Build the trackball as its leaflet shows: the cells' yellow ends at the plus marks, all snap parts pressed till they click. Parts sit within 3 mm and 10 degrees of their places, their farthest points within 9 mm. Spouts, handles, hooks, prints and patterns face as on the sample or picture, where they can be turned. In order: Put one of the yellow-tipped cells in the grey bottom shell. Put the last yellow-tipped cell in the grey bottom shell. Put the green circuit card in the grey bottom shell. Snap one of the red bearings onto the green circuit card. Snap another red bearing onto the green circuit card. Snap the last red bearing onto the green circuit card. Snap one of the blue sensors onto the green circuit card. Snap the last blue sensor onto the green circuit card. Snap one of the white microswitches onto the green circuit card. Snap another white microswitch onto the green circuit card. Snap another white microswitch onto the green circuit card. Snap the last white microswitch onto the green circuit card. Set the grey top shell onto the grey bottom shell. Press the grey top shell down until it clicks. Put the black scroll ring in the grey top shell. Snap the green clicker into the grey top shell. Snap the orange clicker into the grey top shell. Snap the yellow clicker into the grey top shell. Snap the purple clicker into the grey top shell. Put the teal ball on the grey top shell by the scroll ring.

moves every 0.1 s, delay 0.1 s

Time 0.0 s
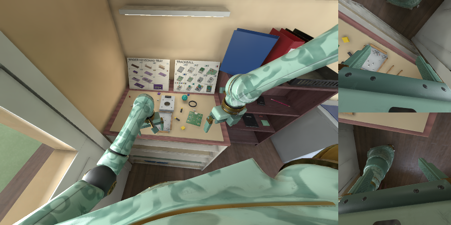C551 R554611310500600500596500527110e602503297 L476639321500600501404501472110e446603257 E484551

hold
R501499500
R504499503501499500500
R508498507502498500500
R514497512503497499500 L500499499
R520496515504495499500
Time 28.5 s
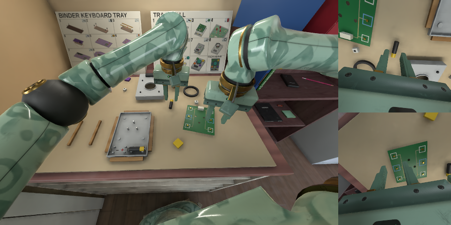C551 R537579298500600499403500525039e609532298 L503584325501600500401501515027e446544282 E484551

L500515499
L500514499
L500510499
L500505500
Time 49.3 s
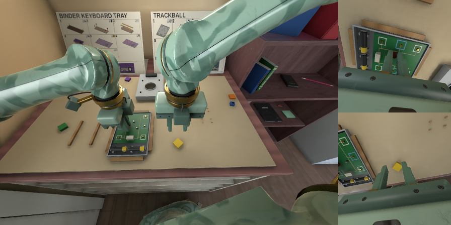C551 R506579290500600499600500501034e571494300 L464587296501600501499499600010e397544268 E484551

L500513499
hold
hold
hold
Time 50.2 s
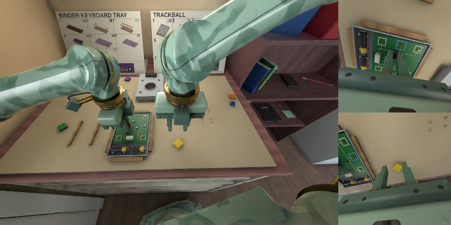C551 R506578289500600499600500501034e571494300 L464587295501600500499500600010e397543268 E484551

hold
hold
hold
L500501499
L500503499500500500510
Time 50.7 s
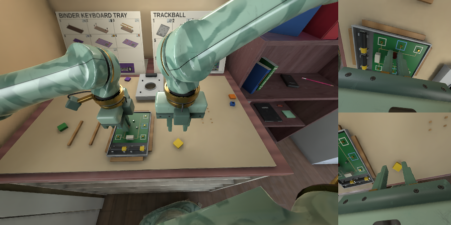C551 R506579289500600499600500501034e571494300 L464587295500600500499500600010e397543268 E484551

L500502499500500500506
hold
hold
hold
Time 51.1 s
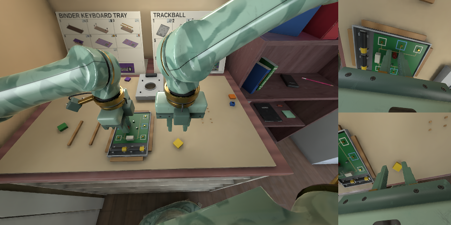C551 R506579289500600499600500501034e571494300 L464588295500600500499500600016e397543268 E484551

hold
R504500501500497500497 L500496500
R510500505500494500500 L500491500
R522499512500488500500 L500483500
R534499517501481500500 L497478502500501500508e499487500
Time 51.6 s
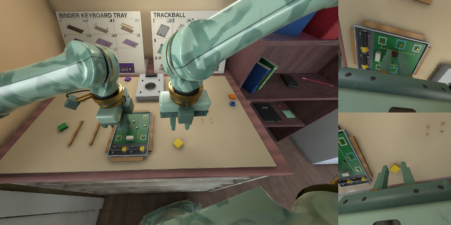C551 R513578293500600499599500515031e578497300 L464583295500600500499500600017e397540268 E484551

R543500521501475500500 L487482509500505501500
R547500524500473499500 L475489517500510502500
R548500525500472499500 L465495524500514503500
R548499525501472499500 L458499528500516503500
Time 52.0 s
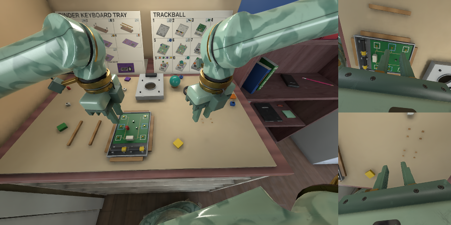C551 R531578302500600499587501549031e602509295 L454578302498600500512500599024e394538265 E484551

R548499525501472499500 L455500530501517503500
R548499525501472499500 L454500530502517504500
R548499525501472499500 L454500531502517504500
R548500525500472499500 L455500531502518504500
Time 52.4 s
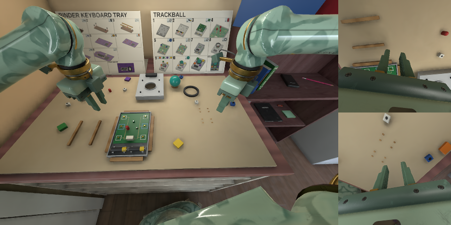C551 R552578313499600500559500581031e619522285 L434578316493600503537500593024e391543263 E484551

R547502525500473499500 L455500531502518503500e500510499
R544503524501474499500 L455500532503517503500e501506500
R535505518501480499500 L455500532503517504500e505508503
R524507512501487499500 L455500532503517504500
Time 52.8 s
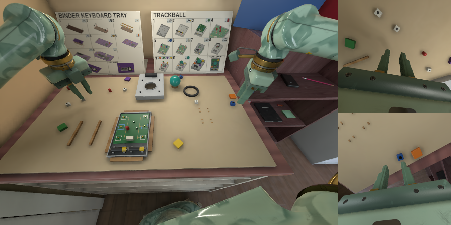C551 R572581324499600500524500597031e626530277 L412578332490599508563500578024e392547263 E484551

R512505507501493499500 L455500532504517503500
R503502502 L456500532504517503500
L458501530504517503500
L462502528504515503500
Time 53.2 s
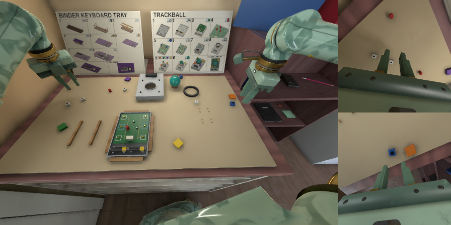C551 R573582325500600500520500598031e627532276 L395579344490599513579500562024e399549268 E484551

L472504520504511503500
L483506512503507502500
L492504506
L498503502
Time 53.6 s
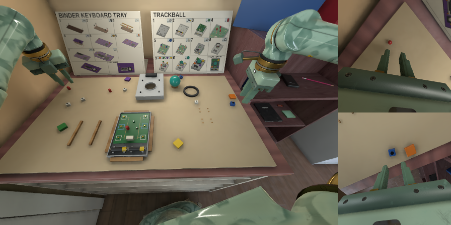C551 R573582325500600500520500598031e627531276 L387581350490598517585500552024e403545271 E484551

hold
hold
hold
B501502500
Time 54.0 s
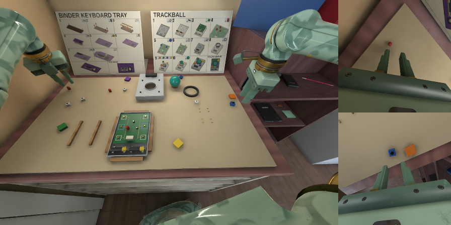C551 R573582325500600500520500598031e627531276 L387581350490598518585500552024e402545271 E484551

B505509500
L500500500 B508516501
L498502501500500500500 B509517501
L499500500 B506512500
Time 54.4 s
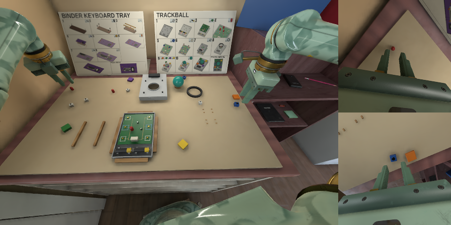C551 R574581325500600500520500598031e628531276 L387582351490598518585500552024e404545271 E484551

hold
hold
hold
hold
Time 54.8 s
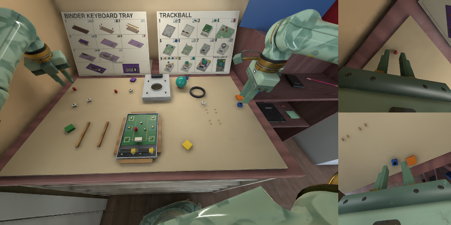C551 R573582325500600500520500598031e626532276 L387581351489598518585500552024e402545271 E484551

hold
hold
hold
L501501500
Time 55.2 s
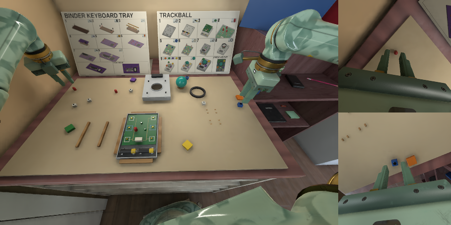C551 R573582325500600500520500598031e627532276 L387581351489598518585500552024e403545271 E484551

L503503500
L504508500
L503513501500501501500
L502515501
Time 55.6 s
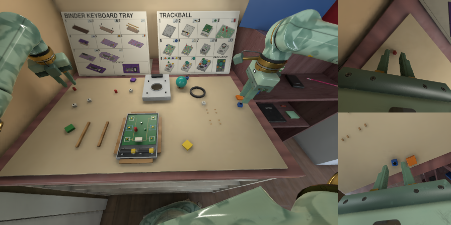C551 R573582325500600500520500598031e627531276 L388585351489598518586501552024e403548271 E484551

L501514500
L500509499
L500505499
hold
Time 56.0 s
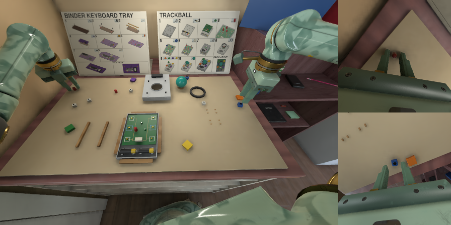C551 R573582325500600500520500598031e627531276 L388590351489598518586501551024e403550271 E484551

hold
L500499499500500500476
hold
hold
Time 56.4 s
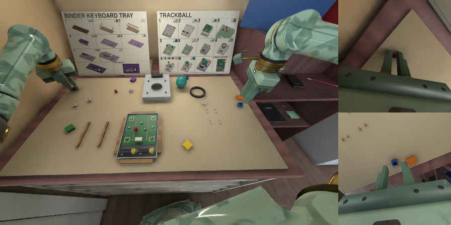C551 R573582325500600500520500598031e627531276 L388590351489598518586501551010e403550271 E484551

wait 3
L500496500
L501491499
L506483496500498500500
L513478491500495500500
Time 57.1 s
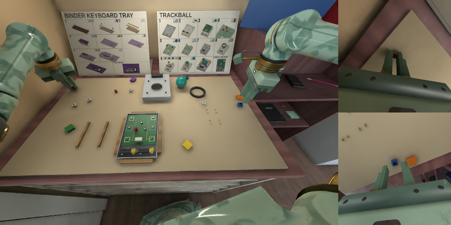C551 R573582325500600500520500598031e627531276 L389586350488598518585501552010e402549270 E484551

L526482484500491500500
L538490478499487499500
L544495475499485499500
L547498473499484500500e490500493
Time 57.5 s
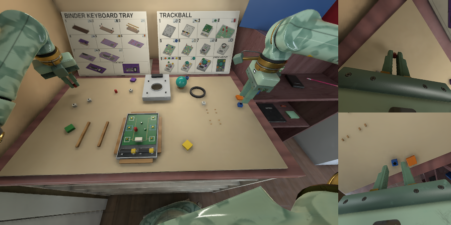C551 R573582325500600500520500598031e627531276 L402581343486598517576500565010e398554267 E484551

L547500472499484500500
L547501472499484499500
L548501472499483498500
L548500472498483499500
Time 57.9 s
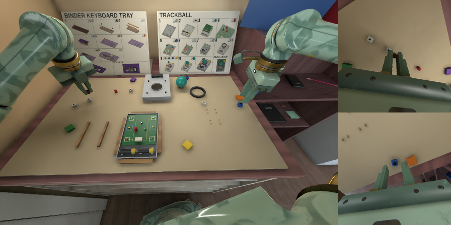C551 R573582325500600500520500598031e627531276 L422580332482597514559499581010e395549266 E484551

L548499471498484499500
L548499471499483499500
L548500472500483499500
L548500472499484499500
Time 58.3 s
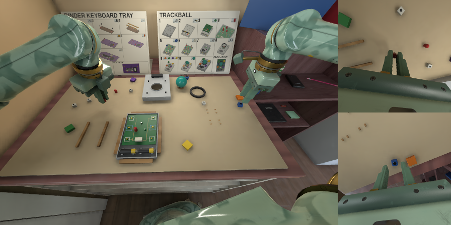C551 R573582325500600500520500598031e627531276 L443581319480598509537499593010e399539269 E484551

L549500472499484500500e525481514
L548499472499483500500
L546501474500484499500
L542504476500486499500
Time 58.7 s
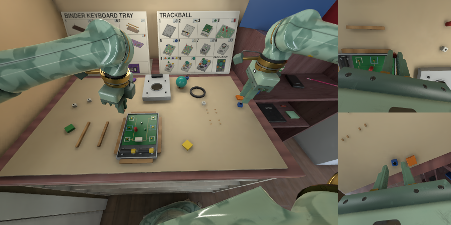C551 R573582325500600500520500598031e627531276 L463581307479598503513499599010e410530275 E484551

L531506482500489500500
L519506489500493500500
L509504495
hold
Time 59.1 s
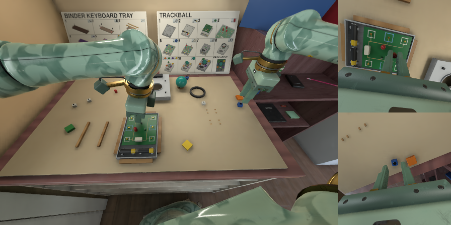C551 R573582325500600500520500598031e627531276 L475584300479598500499499600010e418528277 E484551

L500500499
hold
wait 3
L500500500
L500501500
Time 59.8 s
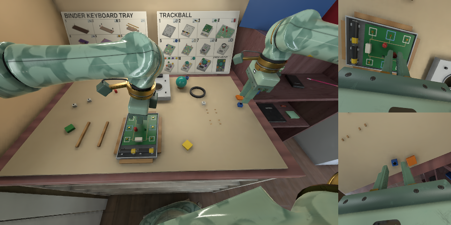C551 R573582325500600500520500598031e627532276 L475584300479598500499499600010e417528277 E484551

L500502500
L500504499
L500504499
L500504500
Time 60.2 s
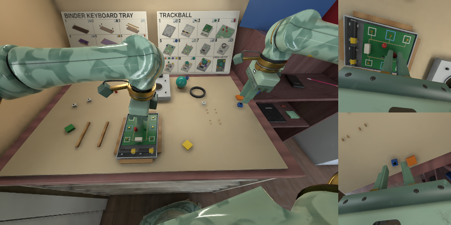C551 R573582325500600500520500598031e627532276 L475586300479598500499499600010e417530278 E484551

L500505500
L500505499
L500505500
L499505500
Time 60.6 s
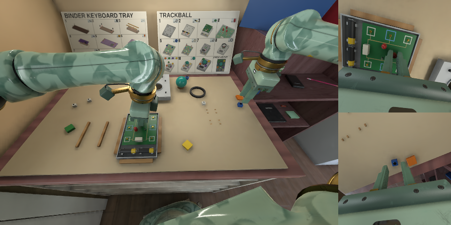C551 R573582325500600500520500598031e627532276 L476587301479598501499499600010e417531278 E484551

L499508500
L499511500e498513501
L499512500
hold
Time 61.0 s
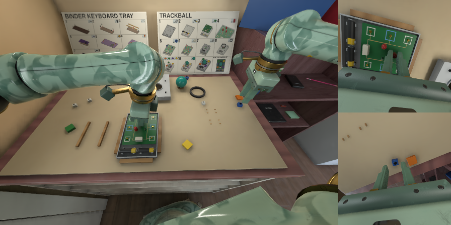C551 R573582325500600500520500598031e627532276 L475588301479598501499499600011e417533278 E484551

hold
hold
L499505500
L499501500499500499500
L500498500
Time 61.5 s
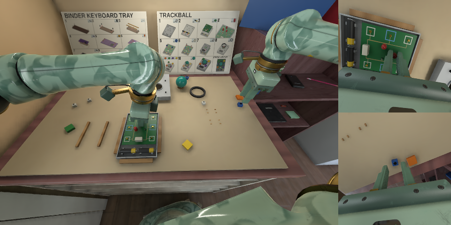C551 R573581325500600500520500598031e627531276 L475588300480598500499500600010e417532278 E484551

L500496500
L500495500
hold
hold
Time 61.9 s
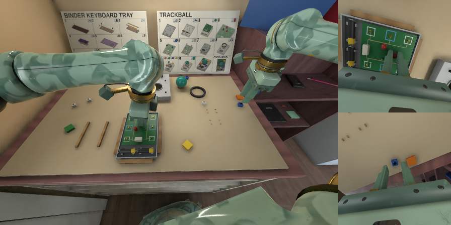C551 R573581325500600500520500598031e627531276 L475587300480598500499500600010e417532278 E484551

hold
L500501500
L500503500500500500510
L500502500500500500506
hold
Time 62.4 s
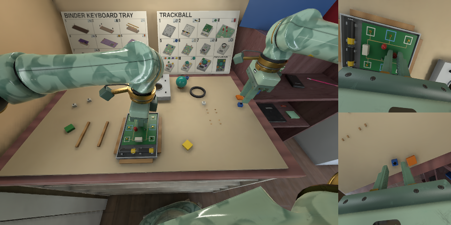C551 R573581325500600500520500598031e627531276 L475588300480598500499500600018e417532278 E484551

hold
hold
hold
L500496499
L500491499
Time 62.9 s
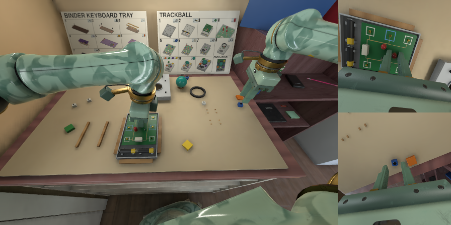C551 R573581325500600500520500598031e627531276 L475588300480598500499500600016e417532278 E484551

L500483501
L497478504500500500508
L489482512500500498500
L481489522500500497500
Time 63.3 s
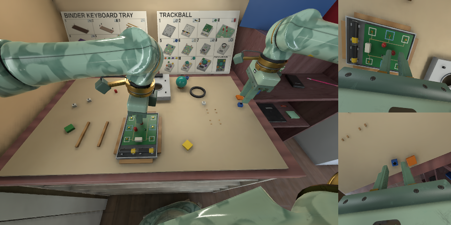C551 R573581325500600500520500598031e627531276 L474580302480598500499500600024e416527277 E484551

L473496532500500496500
L469499538500500495500e485519496
L467500540501500494500e488522497
L466500541501500495500e493519498
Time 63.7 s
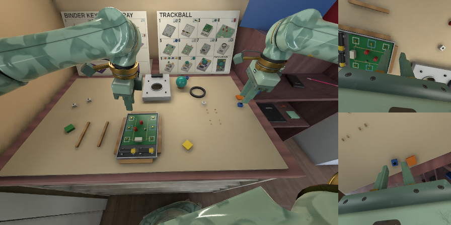C551 R573582325500600500520500598031e627531276 L461579319488599500499500600024e410533275 E484551

L466500541501500495500
L467500541501500495500
L468500540501500495500
L470502536501500496500
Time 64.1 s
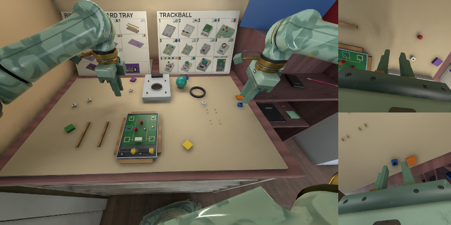C551 R573582325500600500520500598031e627531276 L446579337496600499498501600024e412538276 E484551

L478505527502500497500
L487506517502500498500
L494505508
L499504502
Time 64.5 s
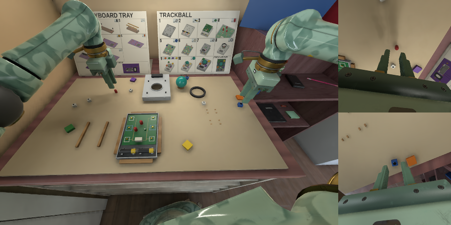C551 R573582325500600500520500598031e627531276 L439581346500600500498500600024e417540278 E484551

hold
hold
hold
L500501499
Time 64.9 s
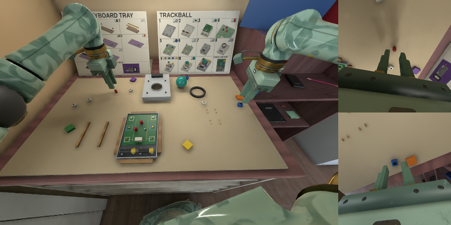C551 R573582325500600500520500598031e627531276 L439582346500600500498500600024e416541278 E484551

L499504499
L499508500
L500512500
L500514499
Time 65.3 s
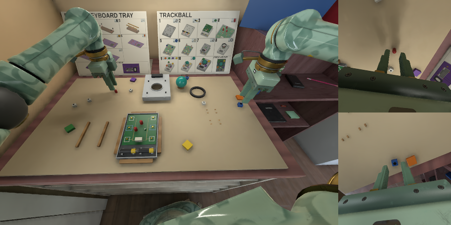C551 R573582325500600500520500598031e627531276 L439586346500600500498500600024e416543278 E484551

L500514499
L500510499
L500504500
L500501500
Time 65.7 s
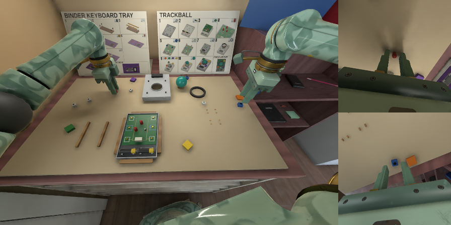C551 R573582325500600500520500598031e627531276 L439590346500600500498500600024e416546277 E484551

hold
hold
L500499499500500500476
hold
hold
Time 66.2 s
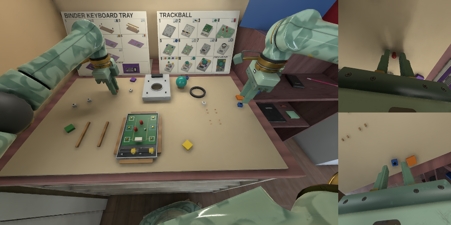C551 R573582325500600500520500598031e627531276 L439590346500600500498500600010e416546277 E484551

hold
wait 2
L500496499
L501492499
L503482496
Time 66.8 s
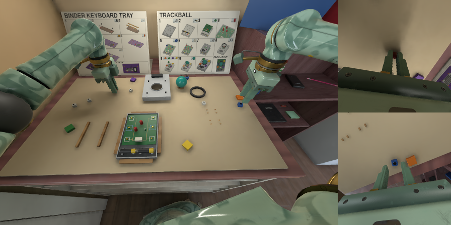C551 R573582325500600500520500598031e627531276 L439588346500600500498500600010e416545277 E484551

L507474491
L515475480
L524480469
L530489462
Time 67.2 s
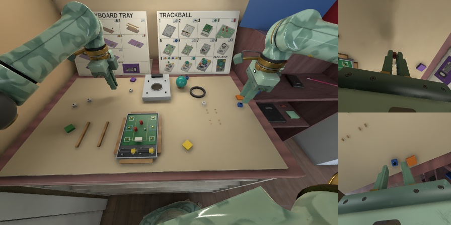C551 R573582325500600500520500598031e627531276 L446578338499600502498498600010e410540275 E484551

L532496458
L533499456
L534500456
L534500456
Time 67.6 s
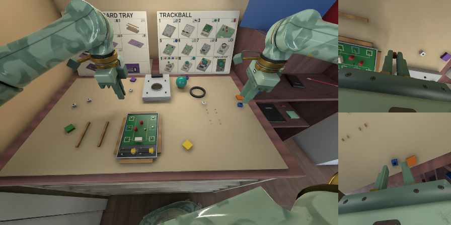C551 R573582325500600500520500598031e627531276 L460577319499600502498498600010e405537273 E484551

L535500456
L534502457e507495503
L533505458e510498505
L527510465e510502505
